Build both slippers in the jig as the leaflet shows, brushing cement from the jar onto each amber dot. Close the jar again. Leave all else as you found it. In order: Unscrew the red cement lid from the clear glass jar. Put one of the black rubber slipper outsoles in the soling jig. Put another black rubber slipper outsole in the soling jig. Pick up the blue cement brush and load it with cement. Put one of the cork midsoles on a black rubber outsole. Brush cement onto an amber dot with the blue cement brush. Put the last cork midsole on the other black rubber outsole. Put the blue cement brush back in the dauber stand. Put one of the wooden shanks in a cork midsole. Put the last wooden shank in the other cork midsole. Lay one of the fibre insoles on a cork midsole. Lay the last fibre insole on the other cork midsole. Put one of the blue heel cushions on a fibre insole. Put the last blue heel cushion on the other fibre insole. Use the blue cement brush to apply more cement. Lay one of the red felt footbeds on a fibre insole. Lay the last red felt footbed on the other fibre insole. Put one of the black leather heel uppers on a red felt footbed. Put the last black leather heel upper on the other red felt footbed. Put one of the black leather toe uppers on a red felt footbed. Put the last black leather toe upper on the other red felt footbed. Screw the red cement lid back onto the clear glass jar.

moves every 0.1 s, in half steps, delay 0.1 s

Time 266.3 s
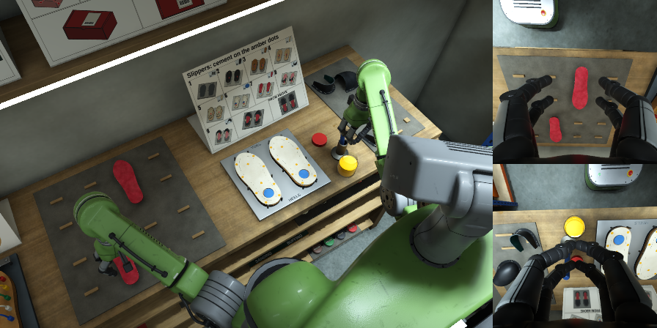C556 R582752444500600501414501450000t519495647i518508647m482507646r482494647e595715373 L424750348500600500414500449070t519543647i518457647m482457647r482544647e486714311

Rt500482500i500518500m500520500r500479500
Rt500478501i500521501m500523501r500476501
Rt500484500r500482500
Rt500492500i500508500m500508500r500492500
hold
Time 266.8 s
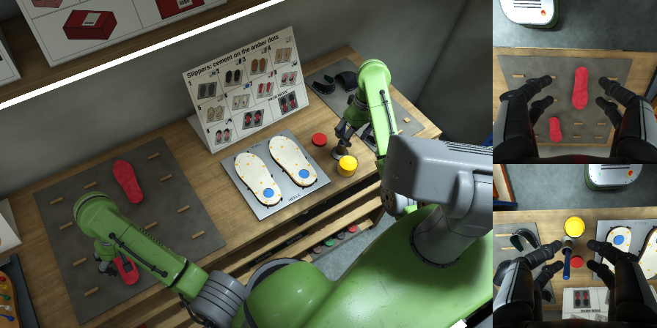C556 R582752444500600501414501450041t519471647i518528647m482529647r482471647e595715373 L424750348500600500414500449070t519543647i518457647m482457647r482544647e486714310

hold
R502496507
R499492523t500501500m500499500r500501500
R496488541i500499500
R493484560
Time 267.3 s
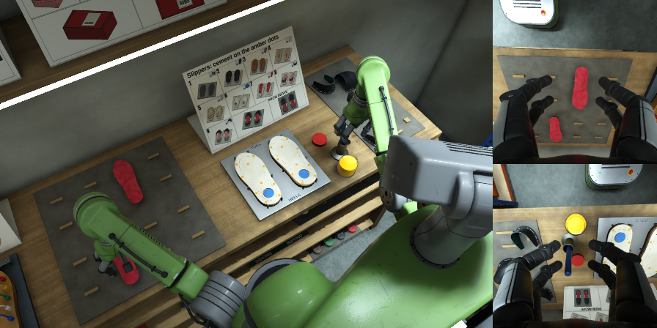C556 R581751448500600501414501450041t519471647i518529647m482529647r482471647e595715375 L424750348500600500414500449070t519543647i518457647m482457647r482544647e486714310

R494486566499500502500r500501500
R493494557
R496502536e495492533
R500508513503498500500e497498510
R503508500e498502499
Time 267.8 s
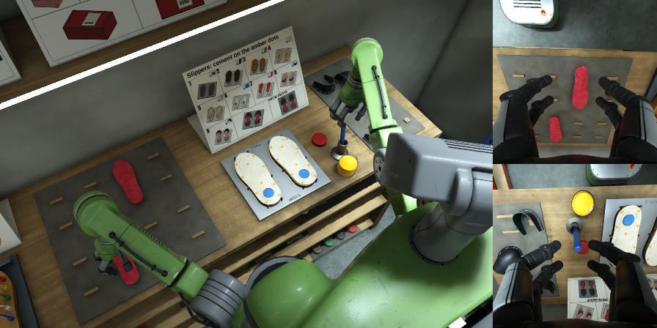C556 R580750462500600499414499450040t519472647i518528647m482528647r482472647e593710389 L424750348500600500414500449070t519543647i518457647m482457647r482544647e487714310

R501504496e500500497
hold
R500502500
hold
hold
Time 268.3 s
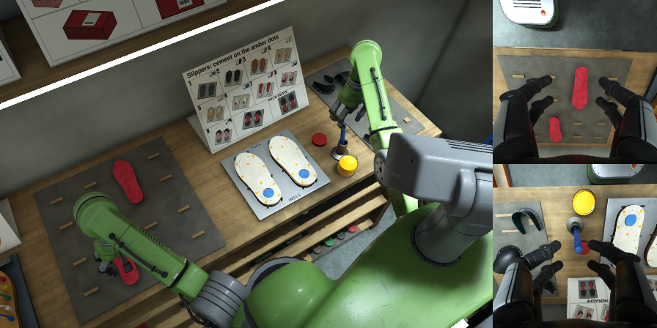C556 R580751462500600500414500449040t519472647i518528647m482528647r482472647e593710389 L424750348500600500414500449070t519543647i518457647m482457647r482544647e487714310

hold
R500508497498500499500
R497522500495500496500
R491538508490500494500
R487548512485502493500
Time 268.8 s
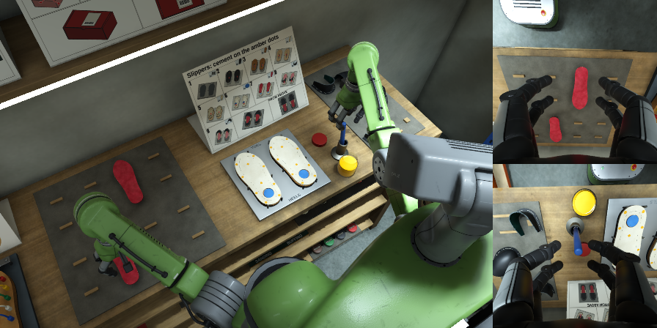C556 R579754462502600497414500449040t519472647i518528647m482528647r482472647e592710390 L424750348500600500414500449070t519543647i518457647m482457647r482544647e487714310

R491554508490502494500
R497554500495500496500
R502552494
R504546493500500500500
R504534493
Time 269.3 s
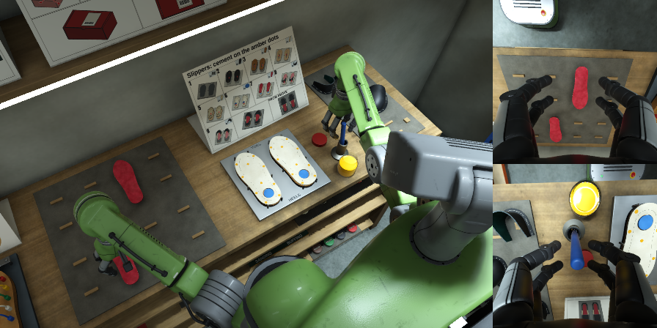C556 R578770463506599489414500450040t519472647i518528647m482528647r482472647e590716394 L424750348500600500414500449070t519543647i518457647m482457647r482544647e487714310

R502522494
R501512498
R501506498
hold
hold
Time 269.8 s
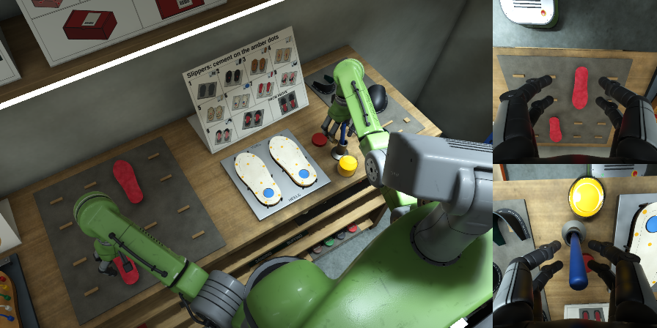C556 R578773463506599490414500450040t519472647i518528647m482528647r482472647e590718394 L424750348500600500414500449070t519543647i518457647m482457647r482544647e487714310

hold
R501500498
hold
hold
hold
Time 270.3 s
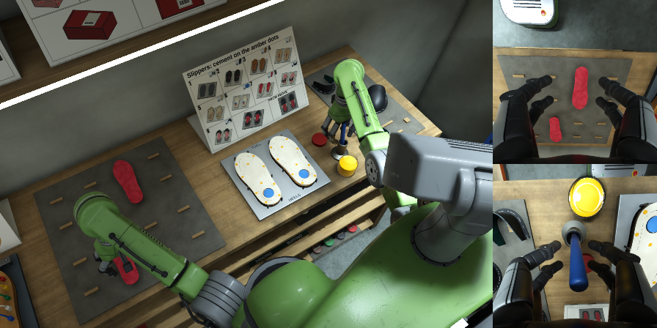C556 R578773463506599490414500450040t519472647i518528647m482528647r482472647e590718394 L424750348500600500414500449070t519543647i518457647m482457647r482544647e487714310

Rt500503500i500497500m500497500r500503500
Rt500506500i500495500m500495500r500505500
Ri500495500m500495500r500505500
Rt500506500i500495500m500495500r500505500
Rt500505500i500495500m500495500r500505500
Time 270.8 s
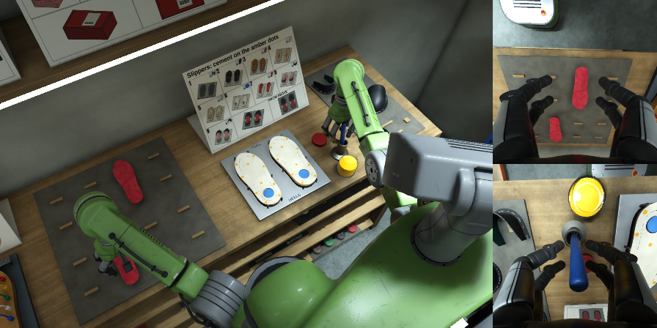C556 R578773463506599490414500450029t519478647i518523647m482523647r482477647e590718394 L424750348500600500414500449070t519543647i518457647m482457647r482544647e487714310

Rt500505500i500495500m500495500r500505500
Rt500505500i500495500m500495500r500505500
Rt500505500i500495500m500495500r500505500
Rt500505500i500495500m500495500r500505500
Rt500505500i500495500m500495500r500505500
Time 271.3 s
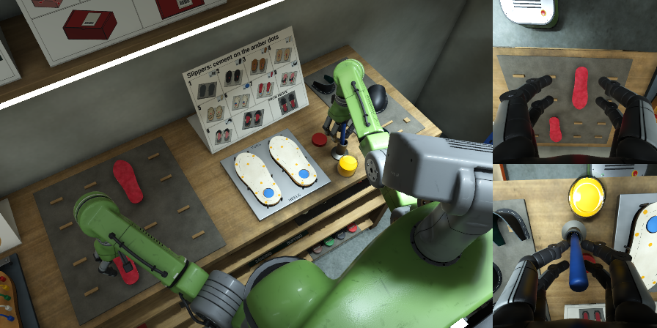C556 R578773463506599490414500450014t519486647i518516647m482516647r482484647e590718394 L424750348500600500414500449070t519543647i518457647m482457647r482544647e487714310

Rt500505500i500495500m500495500r500505500
Rt500500499i500499500m500495500r500505500
Rt500500499m500495500r500505500
Rm500495500r500505500
Rm500495500r500505500
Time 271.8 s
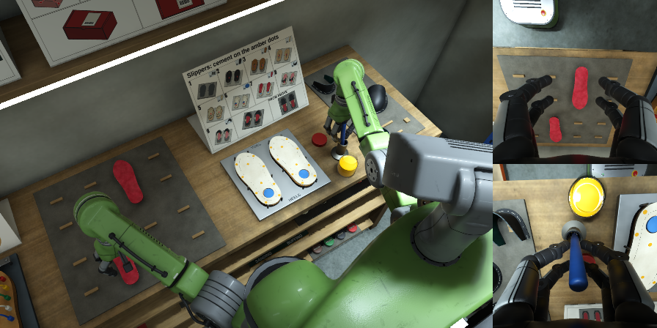C556 R578773463506599490414500450013t519486647i518516647m482509647r482491647e590718394 L424750348500600500414500449070t519543647i518457647m482457647r482544647e487714310

Rm500495500r500505500
Rt500504499i500493498m500496498r500505498
Rt500509496i500485494m500489494r500511494
Rt500514494i500479490m500482490r500518489
Ri500479490m500482490
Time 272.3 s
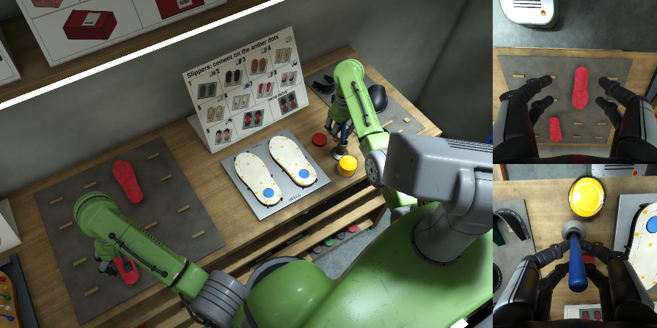C556 R578773463506599490414500450010t519488646i518513647m482506646r482495646e590718394 L424750348500600500414500449070t519543647i518457647m482457647r482544647e487714310

Rt500514494r500517491
Ri500480491
hold
Rr500517491
hold
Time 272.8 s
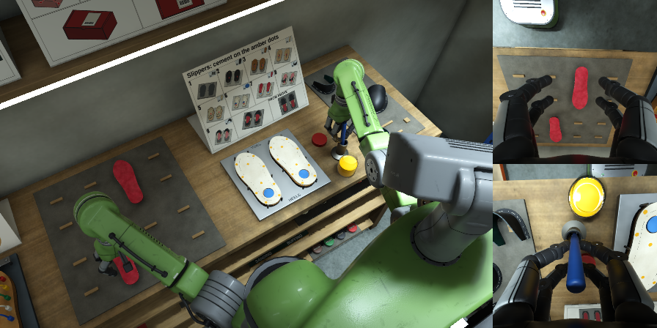C556 R578773463506599490414500450009t519488646i518513646m482506645r482495645e590718394 L424750348500600500414500449070t519543647i518457647m482457647r482544647e487714310

hold
hold
hold
hold
hold
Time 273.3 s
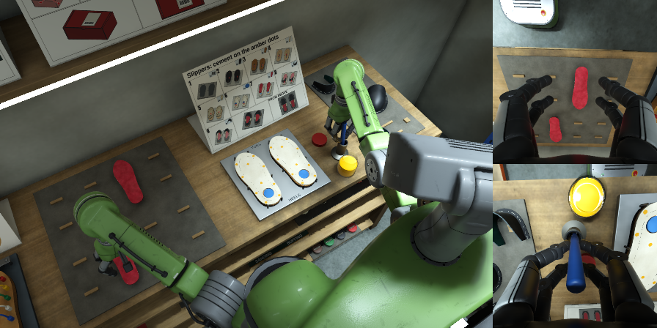C556 R578773463506599490414500450009t519488646i518513646m482506645r482495645e590718394 L424750348500600500414500449070t519543647i518457647m482457647r482544647e487714310

hold
hold
hold
hold
R501496498
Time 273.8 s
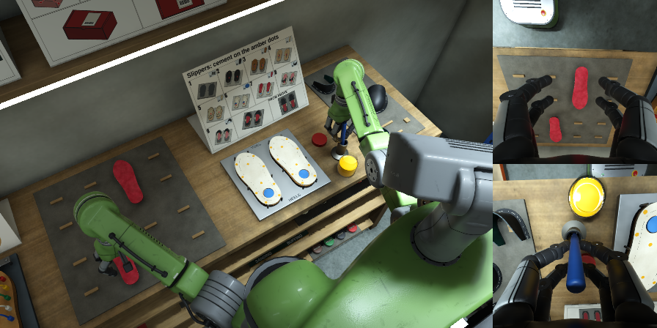C556 R578773463506599490414500450009t519488646i518513646m482506645r482495645e590718394 L424750348500600500414500449070t519543647i518457647m482457647r482544647e487714310

R501490498
R500480497
R500468497
R500460497
R501456498
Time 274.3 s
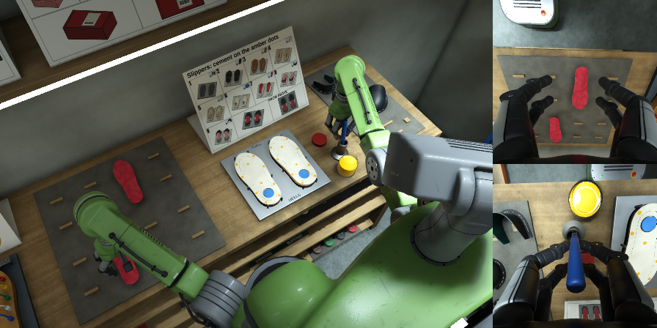C556 R578768463506599490414500450009t519488646i518513646m482506645r482495645e590715394 L424750348500600500414500449070t519543647i518457647m482457647r482544647e487714310

R501456498
R501456498
R501456496
R505454485502500501500
R508452470503500503500
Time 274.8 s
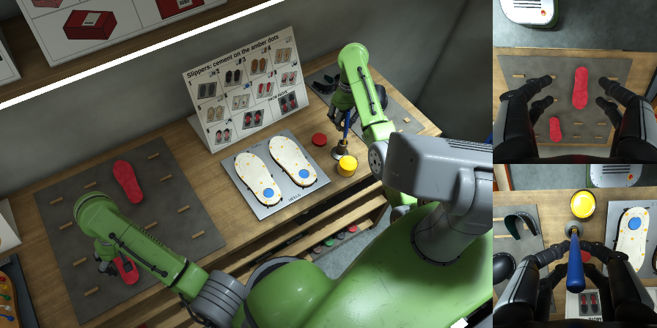C556 R578756462505599491414500450009t519488646i518513646m482506645r482495645e590708393 L424750348500600500414500449070t519543647i518457647m482457647r482544647e487714310

R516456442509500505500
R521462420512500508500e522516413
R520480422510500506500
R515498439507500504500
R509512468
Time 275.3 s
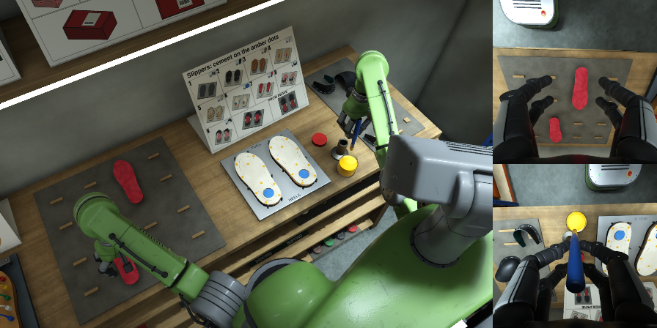C556 R582749446501600501414501450009t519488646i518513646m482506645r482495645e595713374 L424750347500600500414500449070t519543647i518457647m482457647r482544647e487714310

R503520490
R502516501
hold
hold
Rt500515493i500481492
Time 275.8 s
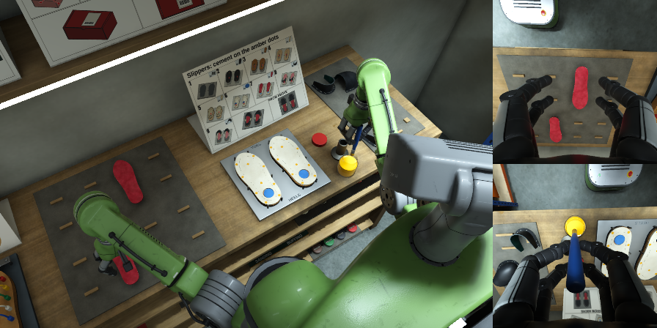C556 R582752445501600500414500450009t519488646i518513646m482506645r482495645e595715373 L424750348500600500414500449070t519543647i518457647m482457647r482544647e486714311

hold
hold
hold
hold
R501500498
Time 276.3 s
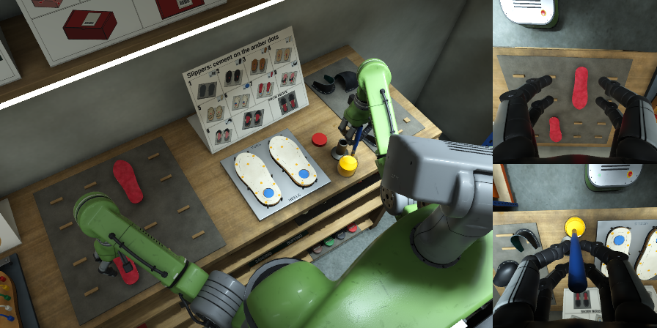C556 R582752445501600500414500450009t519488646i518513647m482506645r482495645e595715373 L424750348500600500414500449070t519543647i518457647m482457647r482544647e486714311

R501500498
hold
hold
hold
R504510498502498504500
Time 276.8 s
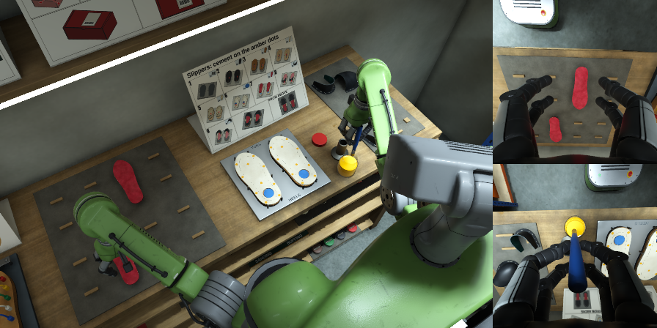C556 R582752445501600500414500450009t519488646i518513647m482506645r482495645e595715373 L424750348500600500414500449070t519543647i518457647m482457647r482544647e486714310

R505522497503498505500
R505536497503500508500
R505546497505500510500
R504548498
R500544500
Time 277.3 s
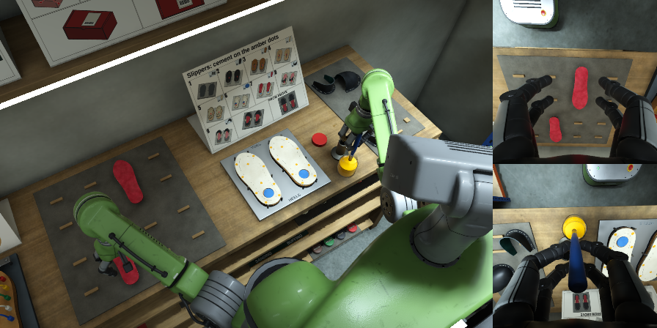C556 R583762445494600503414497449009t519488646i518513647m482506645r482495645e597724370 L424750348500600500414500449070t519543647i518457647m482457647r482544647e486714310

R499534502
R500524500
R500512497
R500502497
R501490498
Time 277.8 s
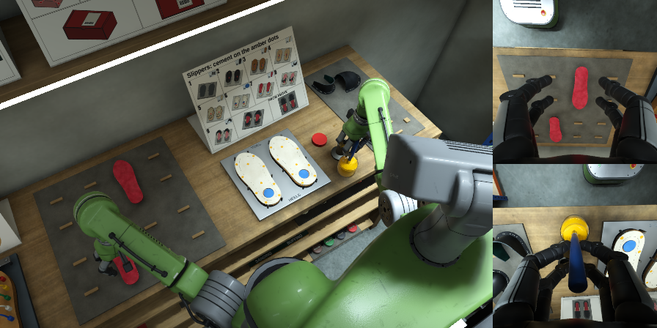C556 R582767445494600503414497449009t519488646i518513647m482506645r482495645e597727370 L424750348500600500414500449070t519543647i518457647m482457647r482544647e486714310

R501480498
R501468498
R501460498
R501456498
R501456498
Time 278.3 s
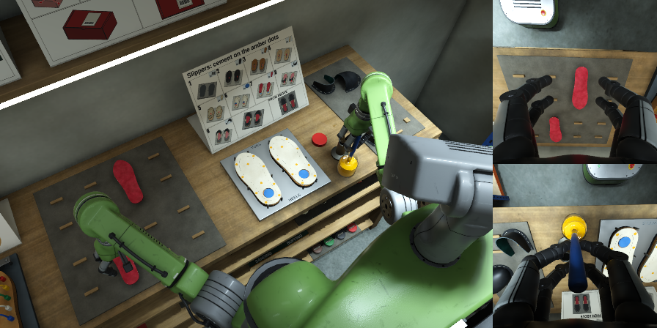C556 R582759445494600503414497449009t519488646i518514647m482506645r482495645e597722371 L424750348500600500414500449070t519543647i518457647m482457647r482544647e486714311

R500456497
R492458493
R468470488
R439484482
R416498475
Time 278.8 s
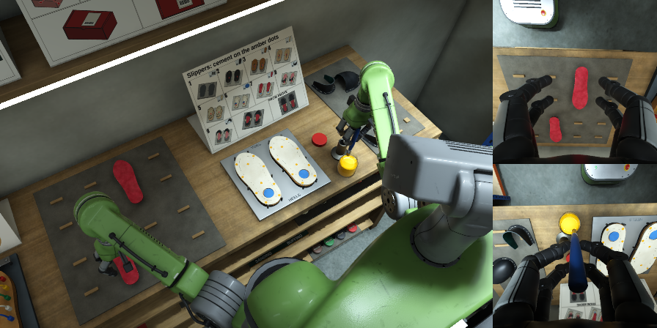C556 R576751443495600503414497449009t519488646i518514647m482506645r482495645e595716371 L424750348500600500414500449070t519543647i518457647m482457647r482544647e486714310

R406506472
R404514470
R406518472
R407522470
R409524471
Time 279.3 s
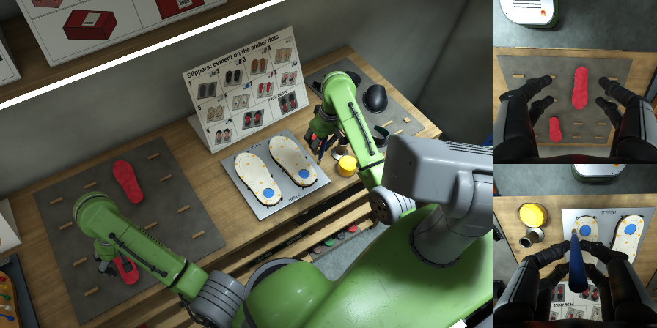C556 R550755436495600503414497449009t519488646i518514647m482506645r482495645e587717369 L424750348500600500414500449070t519543647i518457647m482457647r482544647e486714310

R407526473
R409526471
R413524473
R423522476
R439518482
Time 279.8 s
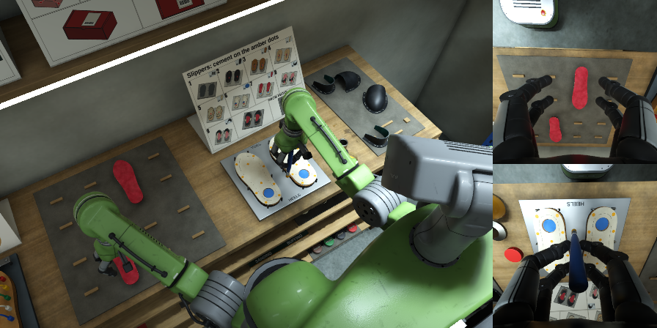C556 R527762429495600503414497449009t519488646i518514647m482506645r482495645e578718370 L424750348500600500414500449070t519543647i518457647m482457647r482544647e487714310

R459514486
R480512493
R494514498
R503516500
R504516498
